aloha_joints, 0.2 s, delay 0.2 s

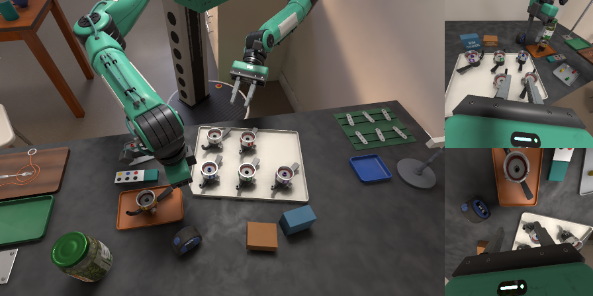R joints 68 65 -64 54 85 -87 -74, 622 -686 112, 6 9 -99, -88 47 -1, 66. L joints 69 -12 -87 73 -137 32 29, 559 -389 146, 31 -82 -48, -93 -36 0, 34. Torso joints 583. Camera 902 -853 655, -41 46 -79, 74 67 0
[1.204, -0.202, -1.527, 1.271, -2.391, 0.558, 0.503, 0.31, 1.191, 1.127, -1.122, 0.950, 1.476, -1.516, -1.293, 0.60, 0.583]

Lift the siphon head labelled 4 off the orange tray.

[1.205, -0.202, -1.527, 1.271, -2.390, 0.558, 0.502, 0.31, 1.171, 1.213, -1.113, 0.888, 1.438, -1.532, -1.459, 0.60, 0.583]
